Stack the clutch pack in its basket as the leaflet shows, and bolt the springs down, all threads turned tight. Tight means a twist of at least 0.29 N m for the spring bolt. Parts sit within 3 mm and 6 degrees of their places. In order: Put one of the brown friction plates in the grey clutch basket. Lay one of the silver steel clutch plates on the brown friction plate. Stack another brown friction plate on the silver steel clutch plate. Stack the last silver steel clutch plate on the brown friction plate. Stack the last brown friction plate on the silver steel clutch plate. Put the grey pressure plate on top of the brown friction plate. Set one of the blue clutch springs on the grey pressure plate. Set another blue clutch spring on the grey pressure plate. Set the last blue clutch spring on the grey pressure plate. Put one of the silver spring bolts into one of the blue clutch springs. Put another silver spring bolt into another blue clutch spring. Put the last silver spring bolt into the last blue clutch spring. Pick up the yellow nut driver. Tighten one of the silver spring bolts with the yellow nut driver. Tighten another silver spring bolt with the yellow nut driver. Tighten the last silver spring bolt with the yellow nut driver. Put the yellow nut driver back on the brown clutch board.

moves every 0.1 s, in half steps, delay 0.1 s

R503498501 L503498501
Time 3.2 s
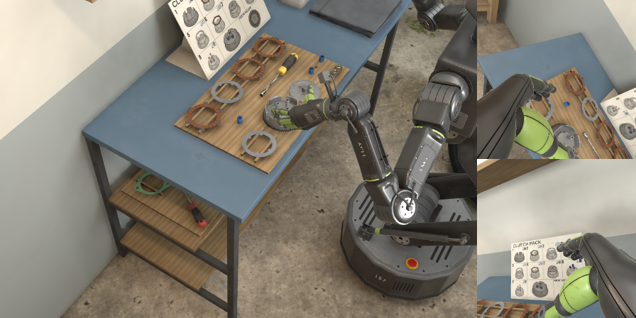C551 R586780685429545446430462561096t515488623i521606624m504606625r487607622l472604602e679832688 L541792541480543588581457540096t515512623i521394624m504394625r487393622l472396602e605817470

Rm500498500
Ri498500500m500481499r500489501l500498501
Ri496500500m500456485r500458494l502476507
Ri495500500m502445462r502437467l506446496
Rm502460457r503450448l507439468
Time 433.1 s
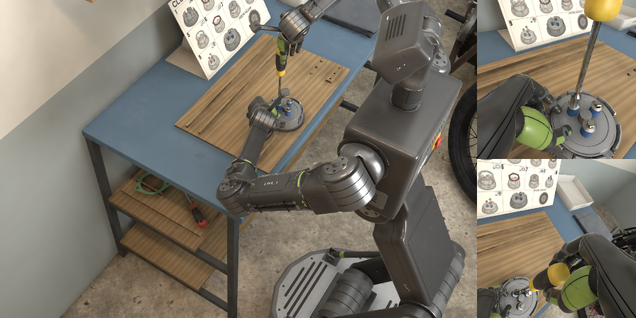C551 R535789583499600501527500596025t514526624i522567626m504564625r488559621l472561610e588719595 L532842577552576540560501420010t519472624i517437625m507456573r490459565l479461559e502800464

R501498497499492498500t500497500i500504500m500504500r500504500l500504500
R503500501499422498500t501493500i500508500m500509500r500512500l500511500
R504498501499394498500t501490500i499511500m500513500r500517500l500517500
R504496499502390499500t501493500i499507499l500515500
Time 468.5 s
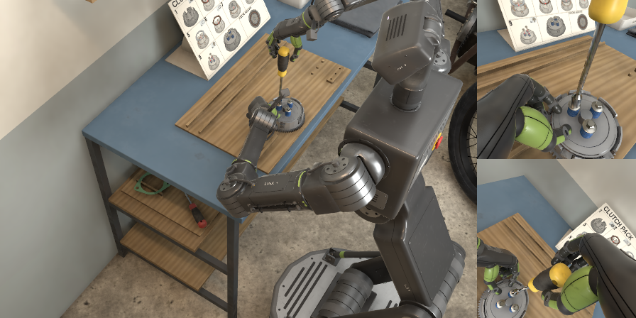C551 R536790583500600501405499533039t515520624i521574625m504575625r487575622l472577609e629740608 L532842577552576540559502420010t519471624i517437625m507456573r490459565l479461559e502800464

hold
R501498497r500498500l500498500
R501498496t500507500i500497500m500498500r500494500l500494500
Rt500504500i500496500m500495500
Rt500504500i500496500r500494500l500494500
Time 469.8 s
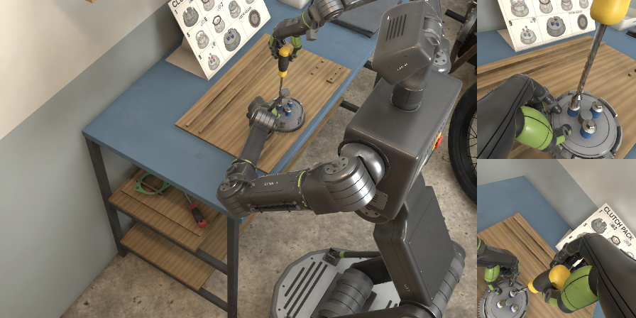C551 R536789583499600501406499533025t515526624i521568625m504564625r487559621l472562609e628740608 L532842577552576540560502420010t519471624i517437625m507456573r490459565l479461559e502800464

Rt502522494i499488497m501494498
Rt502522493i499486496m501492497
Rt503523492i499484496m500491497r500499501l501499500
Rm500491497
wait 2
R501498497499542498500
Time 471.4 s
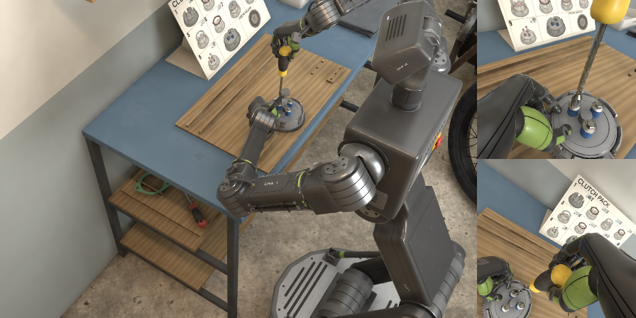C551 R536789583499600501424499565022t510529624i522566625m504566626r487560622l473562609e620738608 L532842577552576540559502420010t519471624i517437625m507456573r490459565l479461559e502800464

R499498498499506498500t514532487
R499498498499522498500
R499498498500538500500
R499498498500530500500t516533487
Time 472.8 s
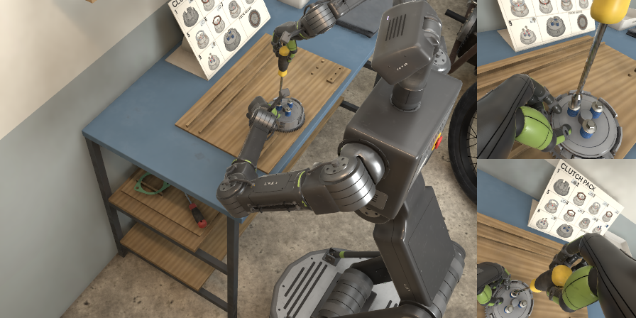C551 R535789583499600501442499581022t514529624i521564625m504568626r487560622l473562609e613736607 L532842577552576540559502420010t519471624i517437625m507456573r490459565l479461559e502800464

hold
hold
R501498497499478498500
R499498498501450497500
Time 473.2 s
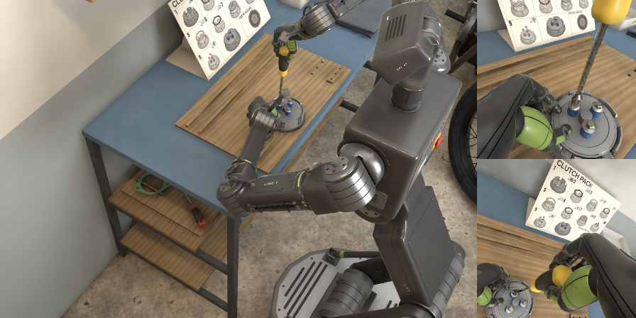C551 R535789583500600500437500578022t515529624i521565625m504567626r487560622l473562609e614737608 L532842577552575540559502420010t519471624i517437625m507456573r490459565l479461559e502800464

R502498499502438499500
R502498499500442500500t511532486
R500498500500464500500t507530487m501488495
Rt503529487
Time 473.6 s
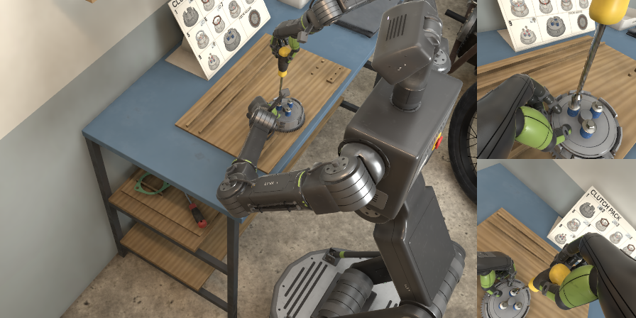C551 R536789583500600501412500547019t526530624i520566625m503563625r487560622l473562609e625740608 L532842577552576540560502420010t519471624i517437625m507456573r490459565l479461559e502800464

Rt500529488i500481494
hold
Rt498526490i500483495m501491496
Rt497523492i500485495
Rt497516495i500489497m501494497
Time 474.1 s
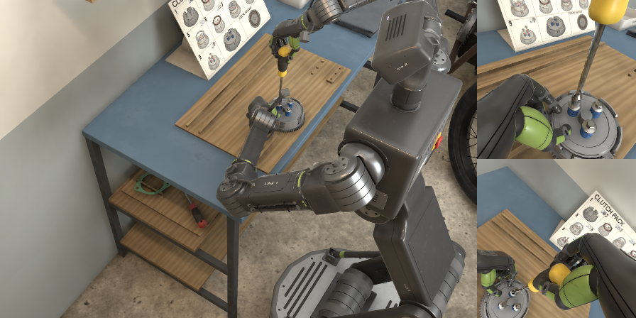C551 R536789583500600501412500547020t525530624i520567625m503563625r487560622l473562609e625740608 L532842577552576540559502420010t519471624i517437625m507456573r490459565l479461559e502800464

Rt500506498i500496499m500498499
R501498497t501500500i500501500m500501500r500501500l500501500
Rt501498500i500503500m500503500r500504500l500504500
Rt501496500i500505500m500505500r500506500l500506500
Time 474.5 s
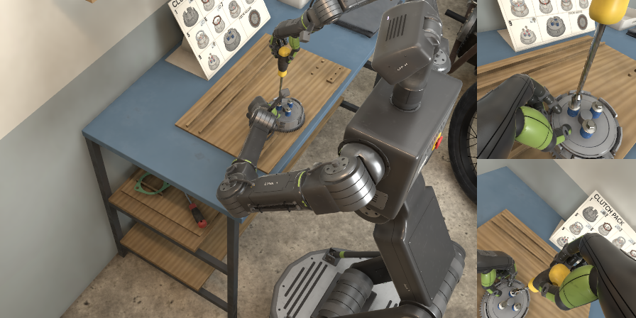C551 R536789583500600501412500547023t525528624i520568625m503565625r487560622l473562609e625740608 L532842577552576540559502420010t519471624i517437625m507456573r490459565l479461559e502800464

Rt495493500i500507500m500507500r500512500l500510500
Rt493494500i500504500m500505500r500509500
Rt492497500i500499500m501502500l500505500
Rt495494500i500503500m501506500r500507500l500508500
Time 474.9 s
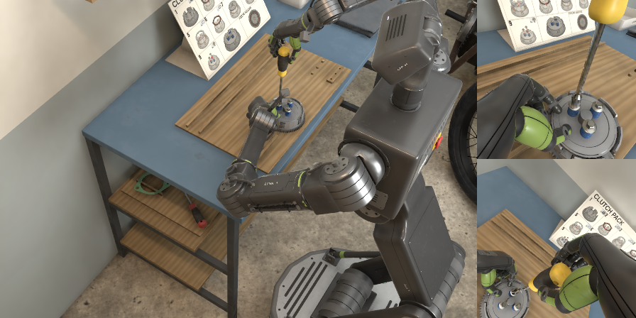C551 R536789583500600501412500547035t521522624i520574625m503571625r487571622l473572609e625740608 L532842577552576540559502420010t519471624i517437625m507456573r490459565l479461559e502800464

R500498500
R501498502i501504500
R503498503t499498500
R503498503
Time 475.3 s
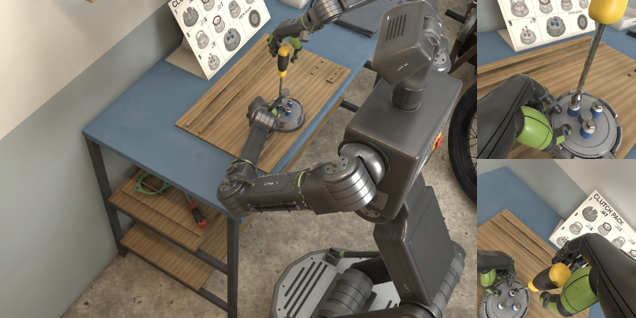C551 R536789584500600501412500547045t516517624i521577625m504577625r487577622l473579609e626741608 L532842577552576540559502420010t519471624i517437625m507456573r490459565l479461559e502800464

hold
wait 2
Rt499499500i500502500
Rt499493501i500509501m500505501r501495498l500499500
Rt500483501i501518501m501514501r501479487l502484497
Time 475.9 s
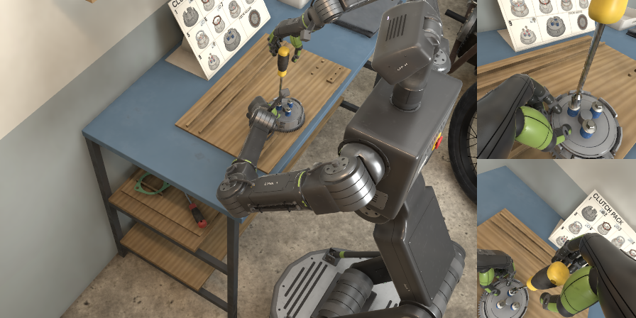C551 R536789584500600501412500547047t515516624i521578626m504577625r487577622l473580609e626741608 L532842577552576540559502420010t519471624i517437625m507456573r490459565l479461559e502800464

Rt500478500i502520500m502523501r502464465l506464482
Rt500479498i502518498m502523499r502471456l506463464
Ri501511498r501486461l503478458
Rr501498479l501494473
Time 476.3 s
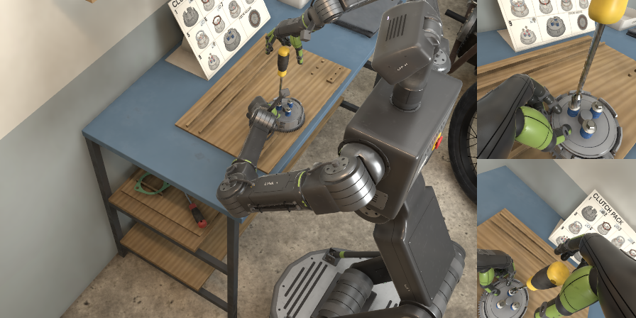C551 R536789584500600501412500547096t515491624i523603625m506603626r489540581l478540581e626741608 L532842577552576540559502420010t519471624i517437625m507456573r490459565l479461559e502800464

Rl500501487
Rl500501496
Rr500500499l500501497
Rr500500499
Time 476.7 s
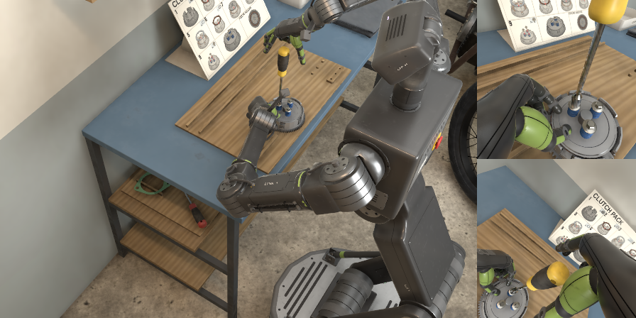C551 R536789584500600501412500547096t515488623i523604625m506606625r490540567l478539561e626741608 L532842577552576540559502420010t519471624i517437625m507456573r490459565l479461559e502800464

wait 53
Rt500506501i500497500m500496500
Rt500516501i500488500m500488500
Rt500515501m500488500
Rt500512500i501493499m500488500
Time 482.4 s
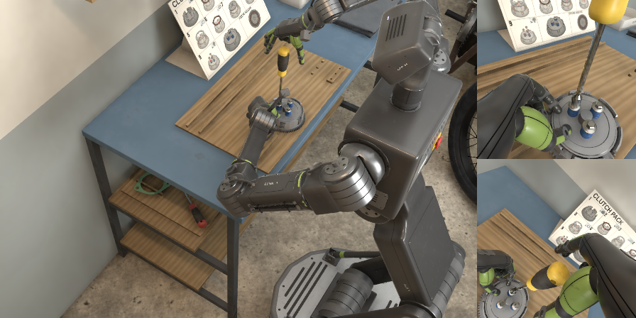C551 R536789584500600501412500547082t515499624i523595627m506598625r490540566l478539560e626741608 L532842577552576540560502420010t519471624i517437625m507456573r490459565l479461559e502800464

Rt500512500i501490499m500488500
Rt500507500i500488500m500488500
Rt500506500i500495500m500495500
Rt500499500i500499500
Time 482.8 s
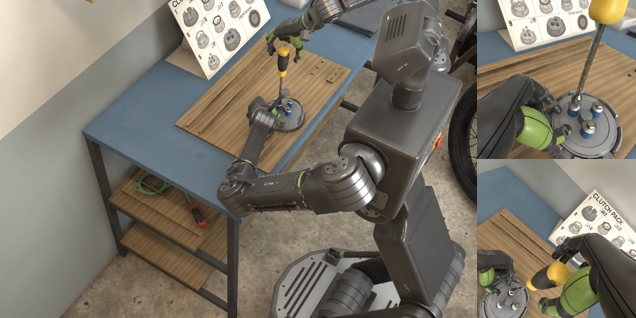C551 R536789584500600501412500547056t515511624i524582625m506583625r490540566l478539560e626741608 L532842577552576540560502420010t519471624i517437625m507456573r490459565l479461559e502800464

Rt500505500i500498500m500499500r500500499l501500499
Rt500501500m500498500r500501500l501500500
Rt500504500m500497500r500500499
Rt500499500r500500501
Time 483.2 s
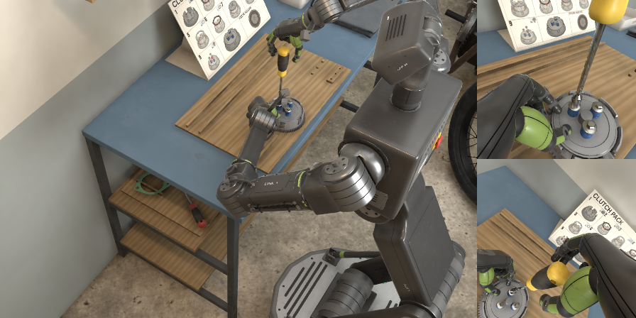C551 R536789584500600501412500547052t515514624i524580625m506581625r490540566l479539560e626741608 L532842577552576540560502420010t519471624i517437625m507456573r490459565l479461559e502800464

Rt500503500i500496500m500497500
R499498496t500504500i500495500m500495500
R498498494i500495500m500495500
R497498492t500504500i500495500m500495500
R497498492t500504500i500496500m500495500
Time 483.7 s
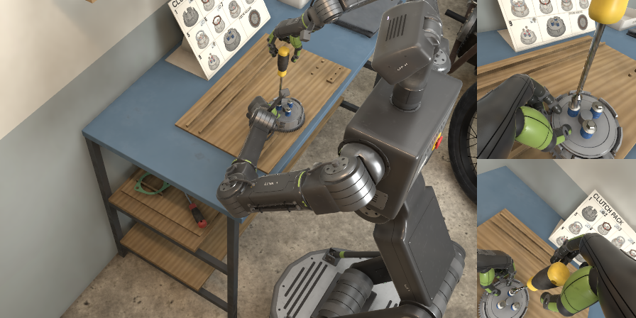C551 R536789584500600501412500547043t515518624i524576625m506576625r490540567l479539560e626741608 L532842577552576540560502420010t519471624i517437625m507456573r490459565l479461559e502800464

Rt500504500i500497500
Rt500504500i500498500r500500499l500500499
Rt500501500i500498500m500498500l500500499
Rt500504500i500495500m500495500l500499500
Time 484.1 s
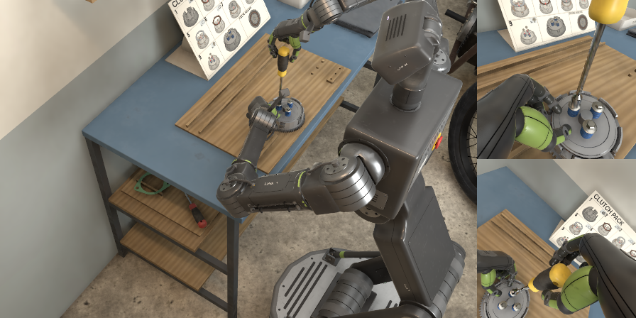C551 R536789583500600501412500547034t515522624i524571625m506572625r490540566l479539560e625740608 L532842577552576540560502420010t519471624i517437625m507456573r490459565l479461559e502800464

Rt500505500l500500501
Ri500495500m500495500
Rt499500500i500499500m500495500
Rt500499500m500495500
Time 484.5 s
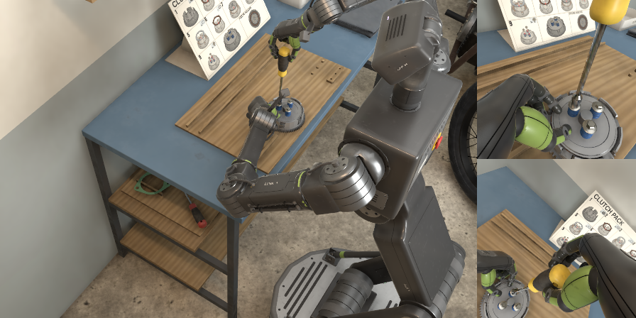C551 R536789583500600501412500547027t515525625i524568626m506567625r490540566l479539560e625740608 L532842577552576540560502420010t519471624i517437625m507456573r490459565l479461559e502800464

Rt500505499i500498499m500499499l500500499
Rt501513497i499495499m500498498r500500498l500500498
Rt501514497i499495499r500500497l501500497
Ri499494499m500495498r500500497
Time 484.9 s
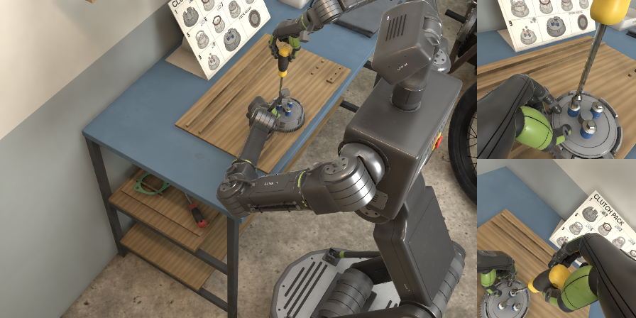C551 R536789583500600501412500547025t515526624i524567625m506566625r490540565l479539559e625740608 L532842577552576540560502420010t519471624i517437625m507456573r490459565l479461559e502800464

Rt501512497i499493498m500494498r500500497l501500497
Ri499492498r500500497
Rr500500497l500500498
Rt501513497r500500497l500500498
